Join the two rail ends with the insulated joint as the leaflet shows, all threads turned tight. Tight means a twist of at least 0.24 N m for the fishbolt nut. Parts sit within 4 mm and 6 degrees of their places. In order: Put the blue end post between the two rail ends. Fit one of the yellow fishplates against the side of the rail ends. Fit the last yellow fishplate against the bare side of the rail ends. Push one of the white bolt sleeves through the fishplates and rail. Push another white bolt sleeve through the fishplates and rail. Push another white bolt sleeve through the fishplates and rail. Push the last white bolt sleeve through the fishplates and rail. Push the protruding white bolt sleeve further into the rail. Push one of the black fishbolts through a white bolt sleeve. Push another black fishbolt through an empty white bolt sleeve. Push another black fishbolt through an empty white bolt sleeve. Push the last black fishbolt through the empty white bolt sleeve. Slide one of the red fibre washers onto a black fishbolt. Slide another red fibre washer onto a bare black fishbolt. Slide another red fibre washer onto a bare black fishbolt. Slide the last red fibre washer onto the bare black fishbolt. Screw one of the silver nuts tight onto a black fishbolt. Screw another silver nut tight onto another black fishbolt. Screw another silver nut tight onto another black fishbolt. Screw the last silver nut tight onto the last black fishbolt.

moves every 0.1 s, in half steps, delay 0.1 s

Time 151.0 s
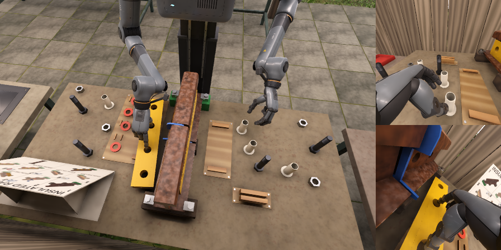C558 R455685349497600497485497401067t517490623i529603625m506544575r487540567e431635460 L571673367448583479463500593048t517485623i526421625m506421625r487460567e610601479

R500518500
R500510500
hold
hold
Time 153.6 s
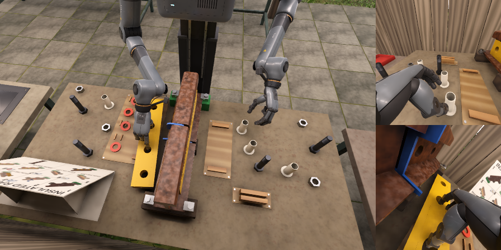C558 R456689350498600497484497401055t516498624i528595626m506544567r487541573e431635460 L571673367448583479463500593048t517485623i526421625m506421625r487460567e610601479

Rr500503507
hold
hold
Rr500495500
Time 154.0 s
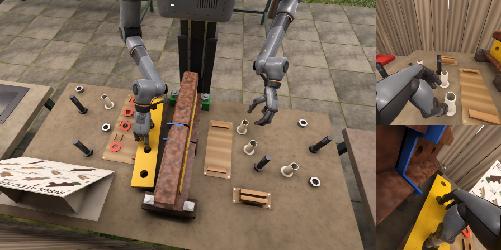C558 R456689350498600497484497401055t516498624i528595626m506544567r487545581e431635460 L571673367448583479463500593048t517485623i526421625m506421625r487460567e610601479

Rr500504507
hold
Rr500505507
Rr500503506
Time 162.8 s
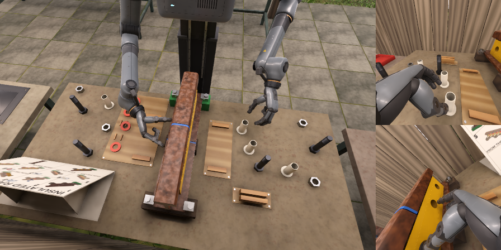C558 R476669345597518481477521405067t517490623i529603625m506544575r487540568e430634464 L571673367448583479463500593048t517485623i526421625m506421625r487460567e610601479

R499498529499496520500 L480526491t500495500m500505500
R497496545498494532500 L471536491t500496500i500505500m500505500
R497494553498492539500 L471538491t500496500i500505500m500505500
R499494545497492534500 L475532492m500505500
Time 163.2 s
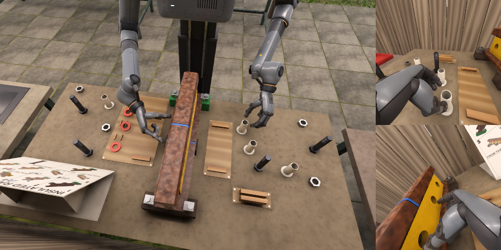C558 R475670352592535484478516404067t517490623i529603625m506544575r487540567e428632473 L566680365448583479463500593036t517480623i526427625m506428625r487460567e605609477

R509498531498494524500 L483520494t500497500i500505500m500505500
R521504514500496515500 Lt500496500i500505500m500505500
R529504501 Lm500505500
R529504499 Lt500501500i500505500m500500499
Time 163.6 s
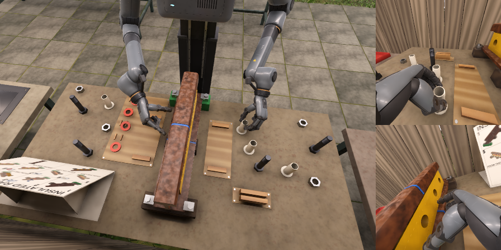C558 R477670358586549487479512403067t517490623i529603625m506544575r487540567e430631476 L563683364448583479463500593028t517477624i525432625m506433625r487460567e603612477

R519502499 Li500505500m500499500
R509500498 L500500500t500496499i500501499m500502499
Lt500489498i500502499m500506499r500500498
R500500500 Lt501488498r500500497
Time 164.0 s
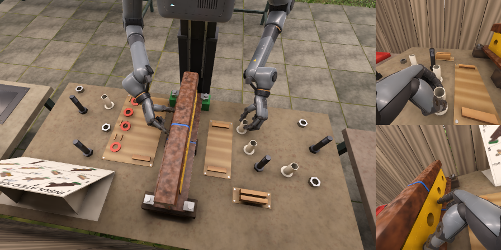C558 R481670358586550488479512403067t517490623i529603625m506544575r487540567e432632476 L563683364448583479463500593027t517478624i525436625m506433625r487460567e603612477

L500496500t501491499m500504499
L500488500t501490498i500504499m500505498r500500497
L500474500t501489498i500505499m500506498r500500497e517484498
L500462500
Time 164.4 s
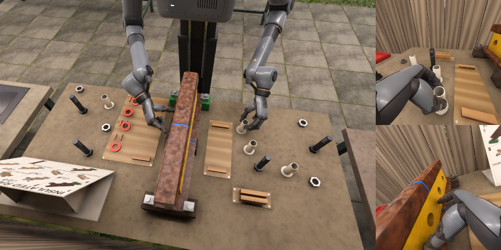C558 R481670358586550488479512403067t517490623i529603625m506544575r487540567e433632476 L563682364448583479462500593025t517475624i525435625m506434625r487460563e604611477

L500460500m500507498r500500497
L500468500t501488497
L498480500i500506498r500500497
Lm500507497r500499497
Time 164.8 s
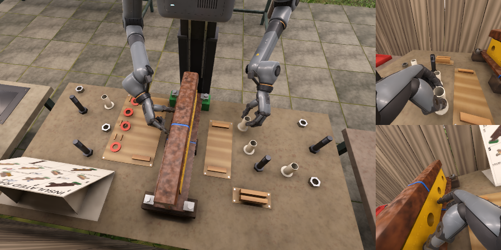C558 R481670358586550488479512403067t517490623i529603625m506544575r487540567e432632476 L563675364448583479462500593024t517475624i525435625m506434625r487460560e607607477

hold
Lt501487497
Lr500499499
L497498497501502496500t501486497r500498499
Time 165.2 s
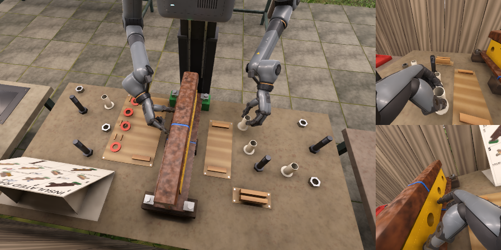C558 R481670358586550488479512403067t517490623i529603625m506544575r487540567e432632476 L563674364448583479463500593024t517475623i525435624m506435625r487459557e607607477

L492498492502508492500
L483496479502516484500m500507497
L473492466503526474500t501485496m500508497
L464490456505536466500t501484496i500506498
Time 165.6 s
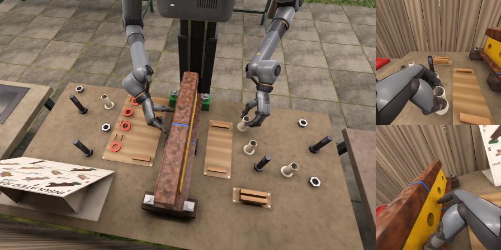C558 R481670358586550488479512403067t517490623i529603625m506544575r487540567e432632476 L560674361454587484471502596024t517475623i525435624m506435624r486457556e613607468

L457490450506542460500
L459490450504542460500
L464490456503536464500
L469498467504528470500
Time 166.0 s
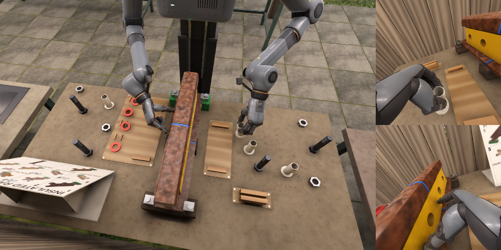C558 R481670358586550488479512403067t517490623i529603625m506544575r487540567e433632476 L553672352478597497501503600024t517475623i525435624m506435624r486457556e621606442

L474512479503522478500
L480528489503514488500
L484540496
L484540500
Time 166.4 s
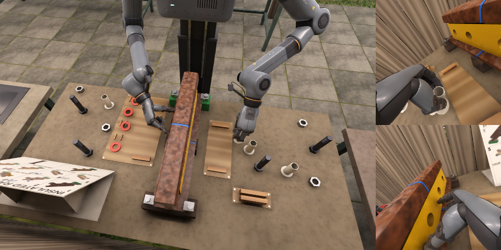C558 R481670358586550488479512403067t517490623i529603625m506544575r487540567e433632476 L548676348492600502515500599024t517475623i525435624m506435624r486457556e618610433

L479530503e482524497
L469522507e481524495
L461518507e476526496
L461524507
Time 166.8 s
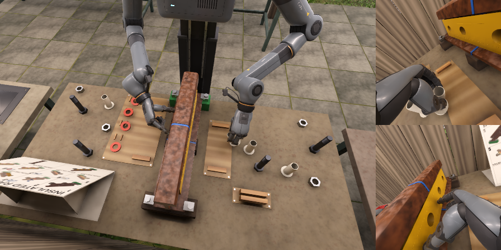C558 R481670358586550488479512403067t517490623i529603625m506544575r487540567e433633476 L544682348491600501515500599024t517475623i525435624m506435624r486457556e615614432

L465532508
L471538507
L474540506500500500500
L479536503
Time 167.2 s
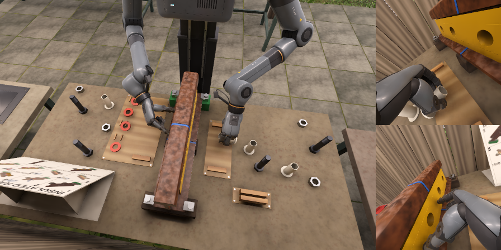C558 R481671358586550488479512403067t517490623i529603625m506544575r487540567e433632476 L536687349492600501515500599025t517475623i525434624m506434624r486457556e609619432

L485532502
L489522501
L496510501
hold
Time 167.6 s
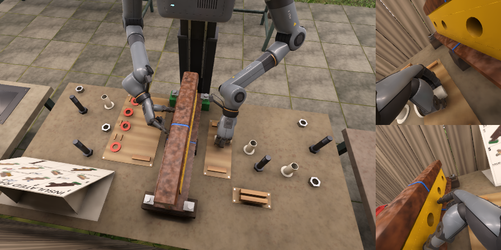C558 R481670358586550488479512403067t517490623i529603625m506544575r487540567e433632476 L532694350492600501515500599024t517475623i525434624m506436624r486457556e605623432

hold
Lt500492498i500504499m500503499
Lt499500500i500500501m500501500
Lt500501500i500499500m500499500
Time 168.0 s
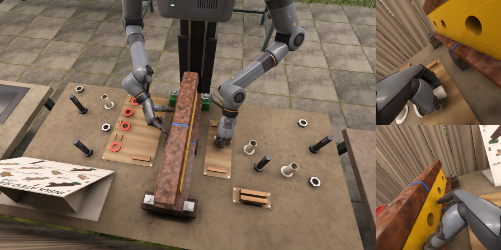C558 R481670358586550488479512403067t517490623i529603625m506544575r487540567e433632476 L532694350492600501515500599024t517475623i525434624m506435624r486457556e605623432

Lt500501500i500498500m500498500
Lt501501500i500498500m500498500
Lt500502500i500497500m500497500
Lt500508500i501492500m500490500r500502504
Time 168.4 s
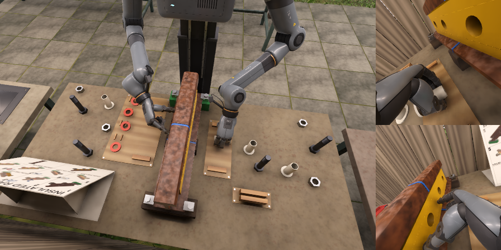C558 R481670358586550488479512403067t517490623i529603625m506544575r487540567e432632476 L532694350492600501515500599029t517477624i525432625m506433624r486457556e605623432

Lt500513500i501486500m500485500r500501505
Lt500512500i501486500m500485500r500501505
Lr500501506
hold
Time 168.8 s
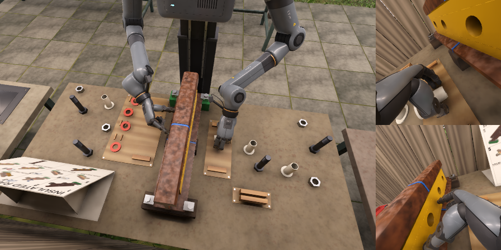C558 R481670358586550488479512403067t517490623i529603625m506544575r487540567e432632476 L532694350492600501515500599055t517489624i527418625m506418624r487458561e605623432

Lr500501504
Lr500501503
hold
L500492500
L500478500
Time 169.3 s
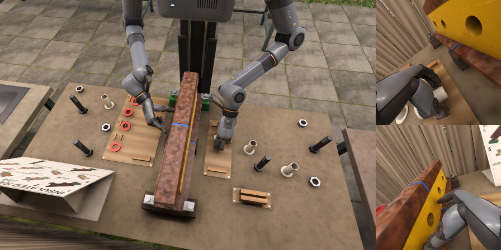C558 R481670358586550488479512403067t517490623i529603625m506544575r487540567e432632476 L532694350492600501515500599059t516491624i527416625m506416624r487460567e605623432

L506460500
L519442499500500502500e532472496
L534438494501500504500
L550448492502500509500
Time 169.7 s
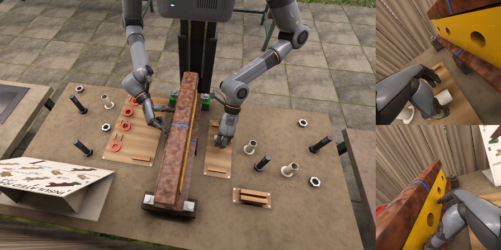C558 R481670358586550488479512403067t517490623i529603625m506544575r487540567e432632476 L535684350490600501515501599059t516491624i527416625m506416624r487460567e611618432

L560472491503500513500
L565498490504500517500
L556512490503500519500
L541516492502500517500
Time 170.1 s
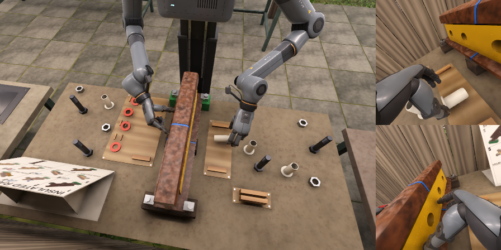C558 R481670358586550488479512403067t517490623i529603625m506544575r487540567e432632476 L545679348482598503515500599059t516491624i527416625m506416624r487460567e618610434

L524512496501500511500
L511504499
L502500500
hold
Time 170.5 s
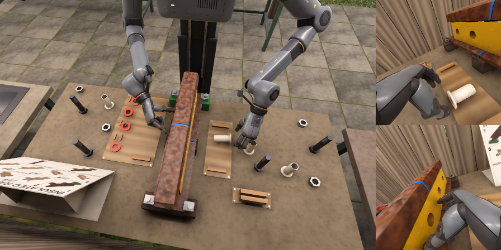C558 R481670358586550488479512403067t517490623i529603625m506544575r487540567e432632476 L551682347473596504515500599059t516491624i527416625m506416624r487460567e621606435

hold
hold
L489504503500498500500t500497500i500503500m500503500
L476510506500496500500t500495500i500505500m500505500
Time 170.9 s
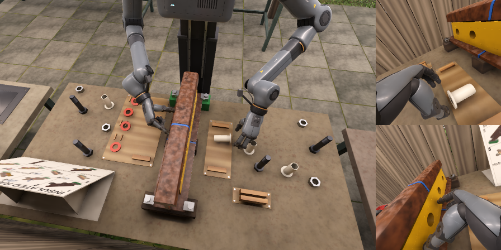C558 R481670358586550488479512403067t517490623i529603625m506544575r487540567e432632476 L551682347474596504515500599059t516491624i527416625m506416624r487460567e621606435

L462516513500494500500t500495500
L455520515500492500500t500495500i500505500m500505500
L462528513500492500500t500496500i500505500m500505500
L476536506t500496500i500505500e472530505
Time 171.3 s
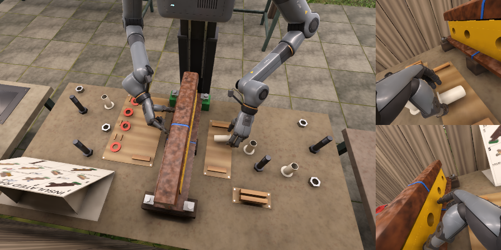C558 R481670358586550488479512403067t517490623i529603625m506544575r487540567e433632476 L543685349473596503510500600048t517486624i526421625m506422624r487460567e616614438

L487536503t500496500i500505500m500504500
L496528501t500496500i500505500m500504500
L500516502t500496500i500505500m500504500
Lt500496500i500505500m500504500
